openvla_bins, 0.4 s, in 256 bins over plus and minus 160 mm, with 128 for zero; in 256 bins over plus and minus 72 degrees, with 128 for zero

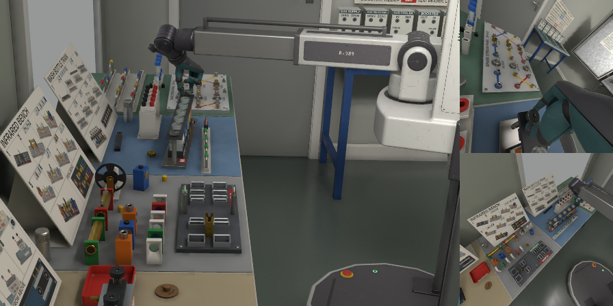R -145 -212 2421, -4 93 38, 69 -25 68, 7, tips 15 28 122, 16 67 123, 7 33 77, -8 29 71, -16 30 60. Base. Camera 849, 3 -92 -38

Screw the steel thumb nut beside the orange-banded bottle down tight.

128 128 128 128 121 125 19 128 128 128 128 130 128 128 128 128 128 128 128 128 128 128 128 128 128
